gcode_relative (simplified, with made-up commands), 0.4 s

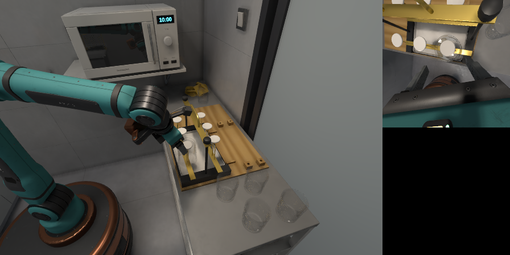R 604 -293 980, 36 20 -91, 12 -98 -17, 91. Base. Camera 421 -724 1420, 39 67 -63, 85 -52 -3

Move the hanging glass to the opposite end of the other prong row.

G91 G1 X19.6 Y1.5 Z5.0 A-6.8 B2.5 C-4.8 S90.7
